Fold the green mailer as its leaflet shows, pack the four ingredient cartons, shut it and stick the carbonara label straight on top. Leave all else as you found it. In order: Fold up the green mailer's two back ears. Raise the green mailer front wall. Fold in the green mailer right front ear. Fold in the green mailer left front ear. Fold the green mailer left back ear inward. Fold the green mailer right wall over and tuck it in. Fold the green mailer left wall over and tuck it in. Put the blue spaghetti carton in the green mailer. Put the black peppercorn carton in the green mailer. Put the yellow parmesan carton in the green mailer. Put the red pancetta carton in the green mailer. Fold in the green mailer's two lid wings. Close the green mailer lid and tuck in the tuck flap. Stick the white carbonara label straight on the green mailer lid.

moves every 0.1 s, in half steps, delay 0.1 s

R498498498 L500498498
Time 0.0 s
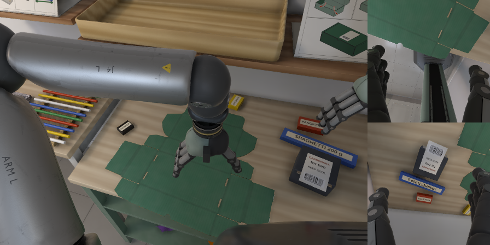C548 R595617348500600499400500510126t500425645i523574647m500574647r477574647e627533279 L504634331500600499600500491126t500576645i523426647m500426647r477426647e434541313

B500503499
B499511495
L496500498 B497522490
B495533485
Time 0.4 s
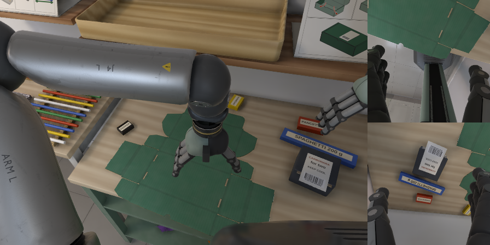C548 R594617347499600499401499511126t500425645i523574647m500574647r477574647e626533279 L503634331499600499600501490126t500576645i523426647m500426647r477426647e432540314

B495543482
R492496496 B494551478
B494557475
B493562472
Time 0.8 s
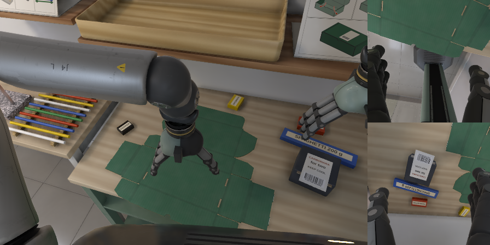C548 R580616342500600499401500516126t500425645i523574647m500574647r477574647e610533273 L488634332500600499599500485126t500576645i523426647m500426647r477426647e419541318

B493565471
B493566471
B493566471
R498498498 B493563472
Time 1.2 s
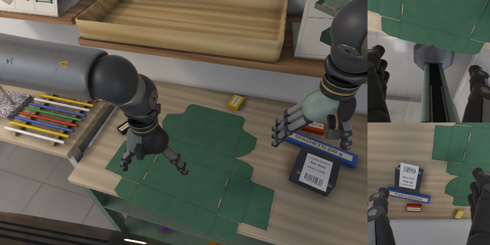C548 R561617337500600499403500525126t500425645i523574647m500574647r477574647e586533265 L469634334499600499597500476126t500576645i523426647m500426647r477426647e399541326

B494558475
B494552477
B495545480
B495536484
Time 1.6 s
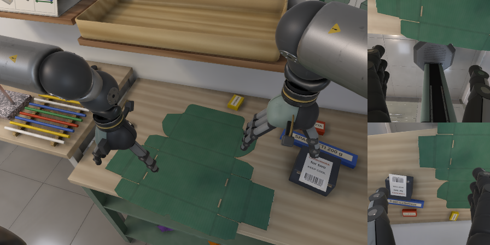C548 R543616333500600499406500533126t500425645i523574647m500574647r477574647e558533259 L450634338500600499595500468126t500576645i523426647m500426647r477426647e378541337

B497526489
B498514493
hold
hold
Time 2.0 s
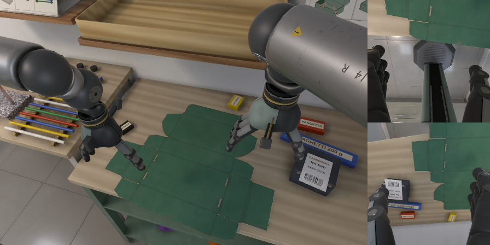C548 R537616332500600499406500535126t500425645i523574647m500574647r477574647e552533258 L445634340500600499594500466126t500576645i523426647m500426647r477426647e374541340

hold
hold
hold
hold
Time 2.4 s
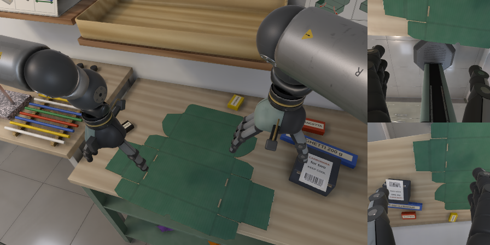C548 R539617332499600499406500535126t500425645i523574647m500574647r477574647e552533257 L446634339499600499594500466126t500576645i523426647m500426647r477426647e374541340

hold
hold
hold
Li500499500r500499500
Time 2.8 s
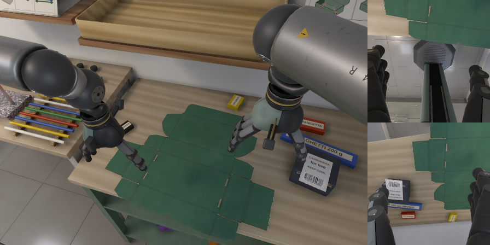C548 R538617332500600499406500535126t500425645i523574647m500574647r477574647e552533257 L446634339500600499594500466126t500576645i523426647m500426647r477426647e374541340

Li500493497r500493497
Li500486493r500486493
Li500476485r500476485
Li500480487r500480487
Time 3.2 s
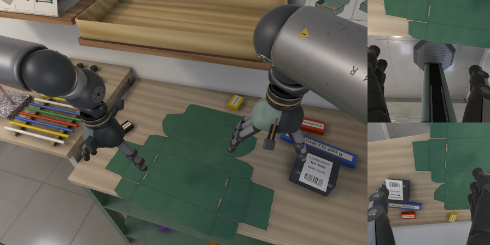C548 R538617332500600499406500535126t500425645i523574647m500574647r477574647e552533257 L446634339500600499594500466126t500576645i523417643m500426647r477417643e374541340

hold
Li500493494r500493494
Li500495496r500495496
hold
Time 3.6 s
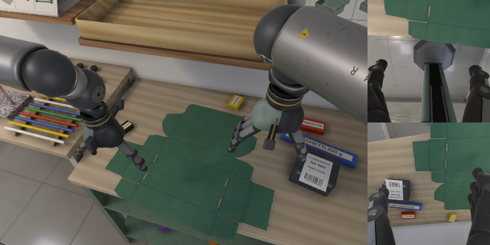C548 R538617332500600499406500535126t500425645i523574647m500574647r477574647e552533257 L446634339499600499594500466126t500576645i523400631m500426647r477400631e374541340

Ri500501499r500501499
Ri500508497r500508497
Ri500517492r500517492
Ri500524486r500524486
Ri500519487r500519487
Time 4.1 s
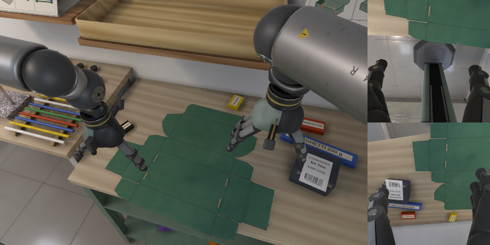C548 R538617332500600499406500535126t500425645i523584642m500574647r477584642e552533257 L446634339499600499594500466126t500576645i523397629m500426647r477397629e374541340

Ri500514489r500514489
hold
hold
hold
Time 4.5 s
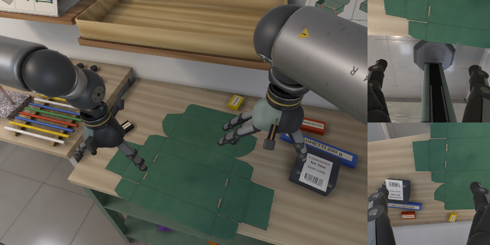C548 R538617332500600499406500535126t500424645i523600631m500574647r477600631e552533257 L446634339500600499594500466126t500576645i523397629m500426647r477397629e374541340

R513516488509498503500t500503500i500501499m500498500r500501499 L499510511498480499500t500497500m500503500
R530536476517496509500t500506500m500494500 L501522523495456497500t500494500m500506500
R550554466525496513500t500509500m500491500 L504532534491436497500t500491500m500509500
R559564461532496515500t500511500m500489500 L506538540488426495500t500490500m500510500
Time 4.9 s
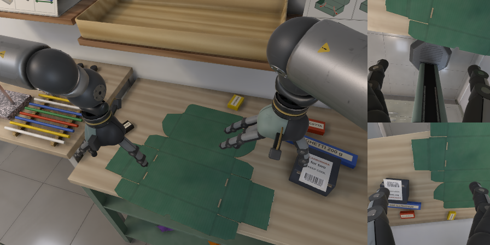C548 R541620330496600506406495534126t500427645i523602629m500571647r477602629e558537251 L446636342501600497598499481126t500573645i523397629m500429647r477397629e373543342

R561568459534496517500t500510500m500489500 L503542545490420495500t500490500m500511500e483546526
R559568459534494517500t500508500m500489500 L501542546490418495500t500492500m500511500e482544522
R555564460532494515500t500506499m500489499 L501538544490422495500t500493500m500511500
R552562464529496514500t500506499m500489499 L499536540490426495500t500494500m500511500
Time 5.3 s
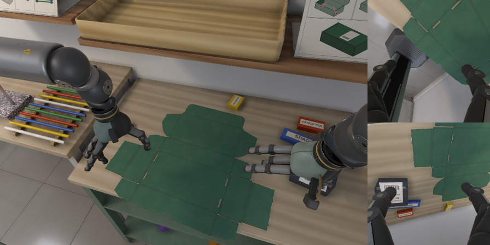C548 R555635322484594529407476527102t500438646i523602629m500558647r477602629e576561226 L447646351507599491592496539102t500562646i523397629m500442647r477397629e370553348

R550560466527496515500t500506500m500496500 L499536538490430495500t500494499m500504500
R547556469527496513500t500507500m500496500 L501534537490434495500t500493499m500504500
R547560469527496513500t500508500m500497500e478662446 L501534537492432494500t500492499m500504500
R552564464527496515500t500499500m500496500e461620441 L499536540490428495500t500498500m500502500
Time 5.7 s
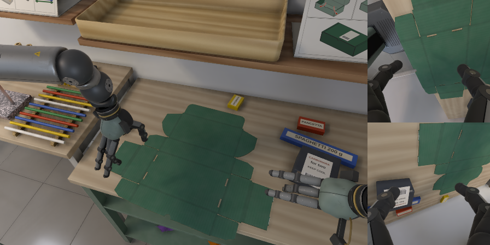C548 R566648315472583548410460516087t500444645i523602629m500550647r477602629e580600208 L448654360516598490559499581087t500555645i523397629m500450647r477397629e365563352

R541562469524496511500t500506500i500498502m500484499r500498502e465578452 L501538544490422495500t500495500i500503503m500514499r500503503
R490542507507498502500t500499499i500501500m500499500r500501500 L503540543488418495500t500501500i500500501m500501500r500500501
R442520543488500495500t500504499 L503538545488420495500t500498500e497536509
R424508552483502493500t500501500i500501500m500504501r500501500 L501536546490426495500t500497500m500501500e498528507
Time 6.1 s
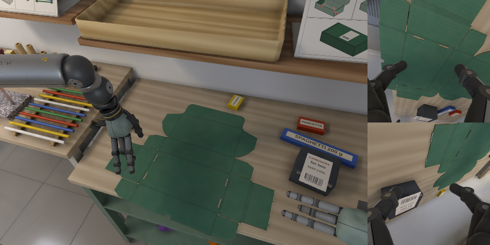C548 R571661312464573558413452507073t500448645i523602630m500539646r477602630e574617200 L449662369524597494505505600074t500551645i523398630m500459647r477398630e362572354

R430508546483502493500t500504500m500503500 L502532541492432494500m500498500
R431508542483502493500e526340580 L507528538492432494500i500499499r500499499
R427510543483502493500e513346605 L510526541490430495500m500497500
R419514550481500493500m500501500e500376632 L511526545488426495500
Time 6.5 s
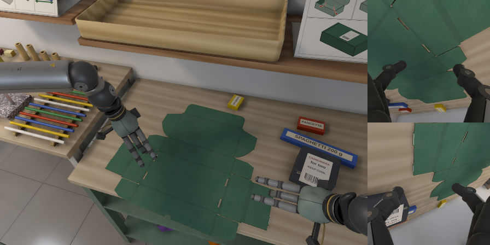C548 R558664322470582549410459514076t500451645i523602630m500545647r477602630e581590213 L450670379528596501453513587075t500549645i523399630m500456647r477399630e362579356

R419514556481500493500i500502498r500502498e484398649 L515526550488420495500i500498498r500498498
R422518561481500493500e471420653 L513524544490428495500
R433522568481502491500e458444659 L510518534493444496500
R454528577481502491500 L504510520497464497500
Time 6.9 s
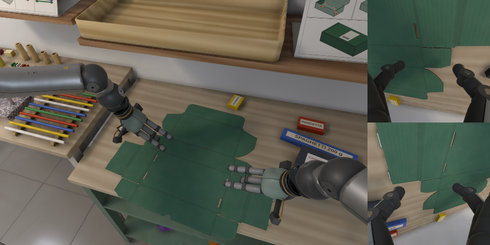C548 R542668334475590536408466520076t500452645i523601631m500546647r477601631e578567243 L453676389528595509415520548076t500548645i523399631m500454647r477399631e366585358

R484534580481500493500 L500502506
R504534574484500494500e456514609 L499498498500498500500
R510526555488502495500e465520579 L501496498500500500500
R510516533494502495500e476514551
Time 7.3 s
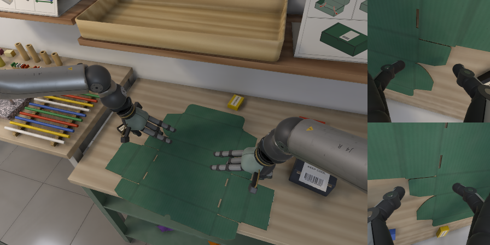C548 R537675351481595523406475525076t500452645i523601631m500546647r477601631e568564272 L454678392527595512408522533076t500548645i523399631m500454647r477399631e368586358

R504504513499500496500e487506525
hold
hold
hold
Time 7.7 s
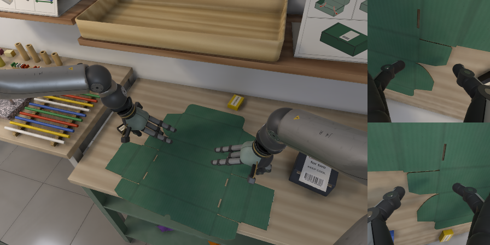C548 R538677356483597520406478526076t500452645i523601631m500546647r477601631e565566278 L454677392527595512408522533076t500548645i523399631m500454647r477399631e368586358

hold
hold
R499498496 L497498497
hold
hold
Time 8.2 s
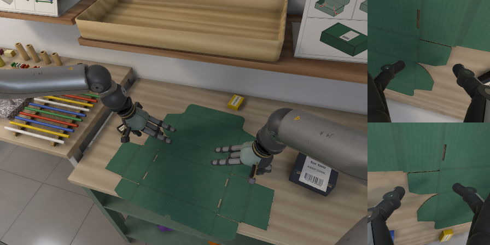C548 R538677356483596520406478526076t500452645i523601631m500546647r477601631e565566278 L454677392527595512408522533076t500548645i523399631m500454647r477399631e368586358

hold
E499498
E493481
E483455
E474431
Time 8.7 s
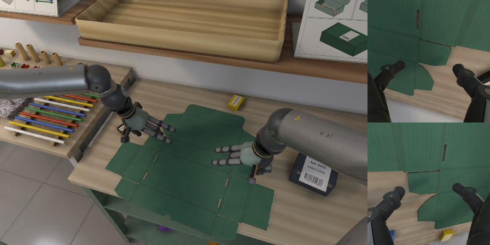C548 R538677356483596520406478526076t500452645i523601631m500546647r477601631e565566278 L454677392527595512408522533076t500548645i523399631m500454647r477399631e367586358

E472425
E478442
hold
hold
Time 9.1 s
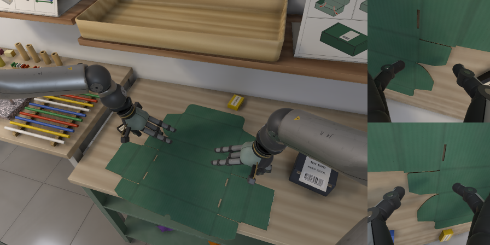C548 R538677356483596520406478526076t500452645i523601631m500546647r477601631e565566278 L454677392527595512408522533076t500548645i523399631m500454647r477399631e367586358

hold
hold
hold
hold
R502510499 L498514501
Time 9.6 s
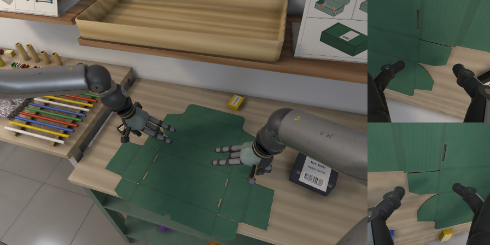C548 R538677356483596520406478526076t500452645i523601631m500546647r477601631e565566278 L454677392527595512408522533076t500548645i523399631m500454647r477399631e367586358

R506524499 L495530504
R509530500 L494534505
R507526501 L495530504
R501526497 L497528499
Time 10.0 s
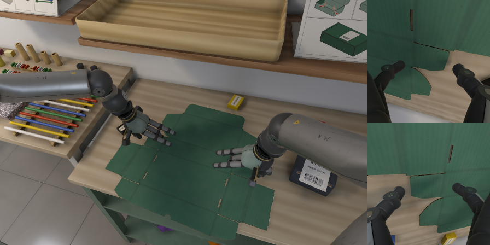C548 R539683356483597520406478526076t500452645i523601631m500546647r477601631e565568279 L453683393527595512408522533076t500548645i523399631m500454647r477399631e368589359

R494522496 L501524493
R482514490 L503514483
R477504488 L504504476
R480502494 L501504487502500499500t500499500
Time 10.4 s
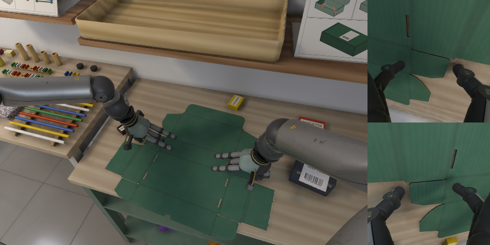C548 R537686355484597520406479526076t500451645i523601631m500546647r477601631e565570281 L454687391527595513408522534076t500548645i523399631m500454647r477399631e368592359

R484502503499500503500 L495504502504500498500
R487502510 L492502512505500498500
R490502511t500502501 L492502517505500498500
R493502508 L494502511
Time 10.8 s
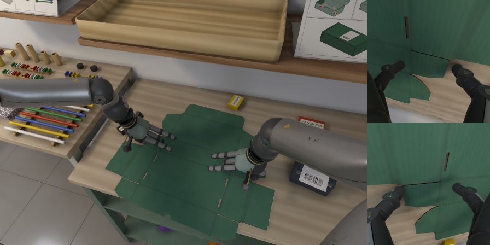C548 R535686356484597520406479526077t500451645i523601631m500546647r477601631e563570282 L453687392528595516408521534074t500547645i523399631m500454647r477399631e367592359

hold
Rt500503500 Lt500502500
Rt500504500
R498502501i500502498m500498500r500502498 L498500501t500499499i500498498m500502500r500498498
R501498502503500501500t500506497m500495495 L499498503498502501500t500495494m500505495
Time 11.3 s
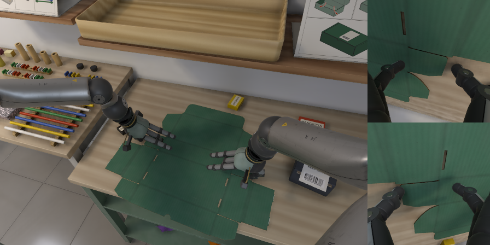C548 R535686357484597519406479527077t500451645i523601631m500546647r477601631e563570283 L453687393528595517408521534074t500546645i523399631m500454647r477399631e367592359

R504492505504502498500t500509493m500491491 L498494505495502502500t500492490m500509491
R511488506505504496500t500511488m500490486 L499488507492502506500t500490486m500510487
R517486503504506494500t500511486m500490488 L497484508491504509500t500490488m500510488
R522494501503508492500t500509489m500496493 L496492511490504511500t500492497i500498499m500505500r500498499
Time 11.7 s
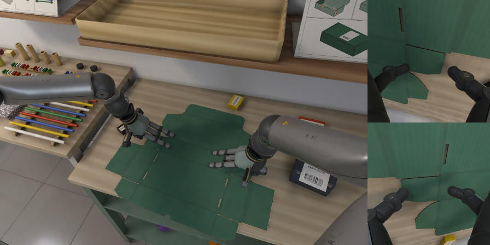C548 R536685358487597522406481528056t500461638i523600631m500535636r477600631e563570283 L452686395525596512408519535054t500537635i523400631m500465636r477400631e369591359

R524502500505506491500t500505494m500499499 L496504511490504511500t500505505i500498498m500499499r500498498
R522510501505506491500t500503503i500501499m500495499r500501499 L497512508490504511500t500504502i500498498m500501497r500498498
R521512502505506491500t500492507i500502498m500500499r500502498 L497516503490504511500t500503499m500501495
R515516500503506492500t500495503m500499499 L498518501492504510500t500498495m500502497
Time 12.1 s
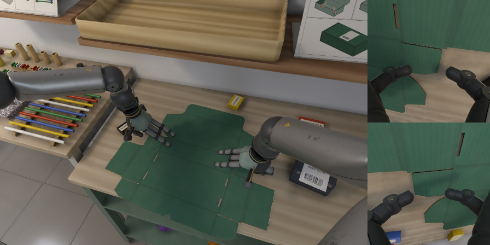C548 R542686359495597526406486533043t500468632i523600632m500529631r477600632e563570282 L451688397516599502408514537049t500536633i523398630m500469632r477398630e380590360

R510518498504506494500t500499497i500503497r500503497 L497518499491504509500t500496498m500502499
R505516498504504494500t500504497i500502498m500493497r500502498 L499514498493504508500t500491496i500504503m500512495r500504503
R501508497503502497500t500509497i500499500m500486495r500499500e493502510 L501508497494502507500t500499498i500499500m500501499r500499500
Rt500502498i500503497m500501500r500503497 L499504498t500499500i500500501m500504499r500500501
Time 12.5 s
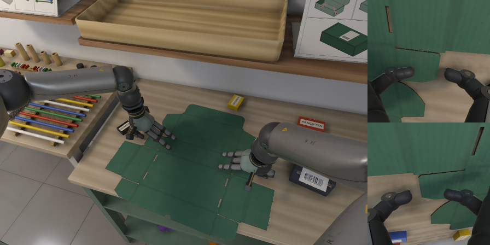C548 R544690359499596528407489535043t500467631i523599633m500527630r477599633e563571283 L451691397510599497408511538038t500531629i523400631m500475629r477400631e385591361

Rm500505502 Lt500502500i500497498m500494502r500497498
Ri500508493r500508493
R499498498
R498496496i500504496r500504496
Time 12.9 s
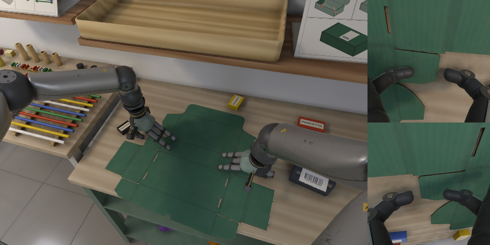C548 R544690359499596528407489535042t500469629i523600632m500529631r477600632e563570283 L451692397509599496408510538043t500532629i523397629m500471630r477397629e388592361

R498472490504498505500
R498446477510496507500
R506438451511496510500
R515444427513494514500
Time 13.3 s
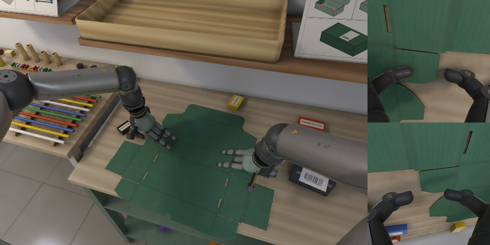C548 R544683356495595532407484533043t500468629i523602629m500530631r477602629e566567277 L451692397509599496408510538044t500532629i523397629m500470630r477397629e388592361

R524454417516494515500
R528462411516494515500
R527466409515492513500
R526470411514492511500
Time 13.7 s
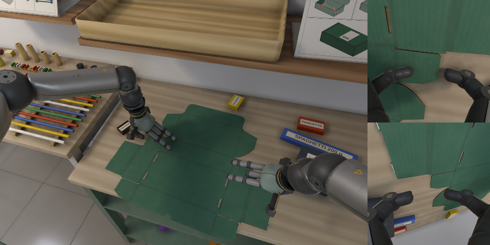C548 R549673337484589542408471526044t500468629i523602629m500530631r477602629e577568248 L452692397509599496408510538044t500532629i523397629m500470630r477397629e388592361

R521474425511494510500
R517480440509496509500
R517482446508496507500
R517480446508496507500e484644415
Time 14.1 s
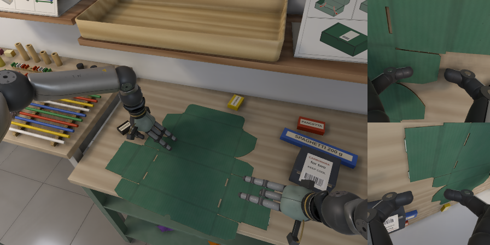C548 R553668322475583549410461519044t500468629i523602629m500530631r477602629e581584217 L451692397509599496408510538044t500532629i523397629m500470630r477397629e388592361

R518480443506496508500 Le506496499
R520484438506498508500
R510498445507496510500
R490532458506494513500
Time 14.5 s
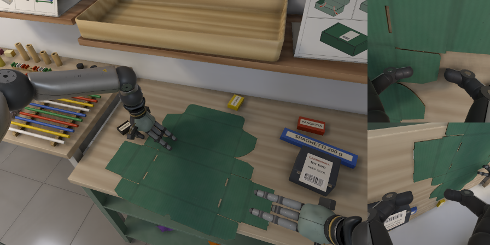C548 R556664311467578554412454513044t500468629i523602629m500530631r477602629e575616201 L452692397509599496408510538044t500532629i523397629m500470630r477397629e388591361

R475558470506492517500
R470570472506490519500
R473556488502492514500e482530495
R479526522494500501500e516496530
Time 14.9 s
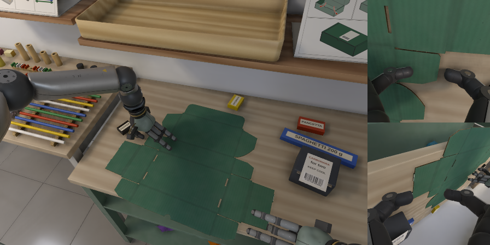C548 R551677304454570555419442505044t500468629i523602629m500530631r477602629e567628193 L451692397509599496408510538044t500532629i523397629m500470630r477397629e388591361

R486504550487504491500e545458556
R484500558483504488500e556438571
R487498550486504489500e547438571
R495498537489504490500e533454558
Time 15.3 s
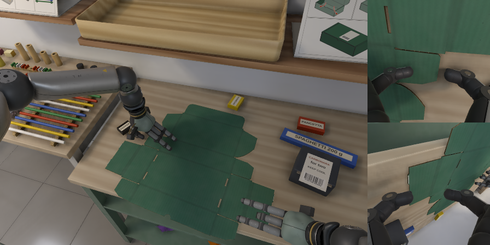C548 R548679315459577548416448512044t500468629i523602629m500530631r477602629e574622203 L451692397509599496408510538044t500532629i523397629m500470630r477397629e388591361

R497498528490504493500e515496552
R495498528490504493500e504534557
R493500532490504492500
R492500535491502491500
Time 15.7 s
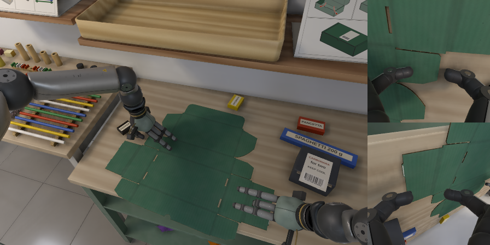C548 R548679322465583543413454518044t500468629i523602629m500530631r477602629e578620215 L452692397509599496408510538044t500532629i523397629m500470630r477397629e388591361

R490498540490502492500
R489498549486504489500
R487498559485506487500e496506612
R486500561483506486500e503468608
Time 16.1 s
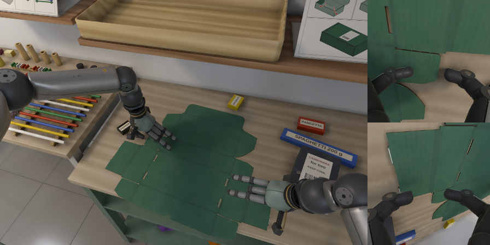C548 R546680331472589536411462524044t500468629i523602629m500530631r477602629e577629233 L451692397509599496408510538044t500532629i523397629m500470630r477397629e388591361

R488498560483504486500e502448607
R488498560483504486500e496440607
R489500562483506486500e486438610
R490512570479506483500e468442622
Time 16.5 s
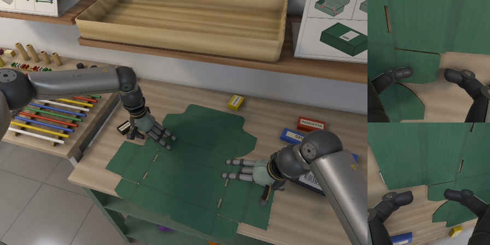C548 R544681345482595525409475532044t500468629i523602629m500530631r477602629e577619255 L451692397509599496408510538044t500532629i523397629m500470630r477397629e388591361

R490528579477506482500e445448639
R495536562484506485500e450466602
R500536533494502492500e471484548
R502526505e491492515
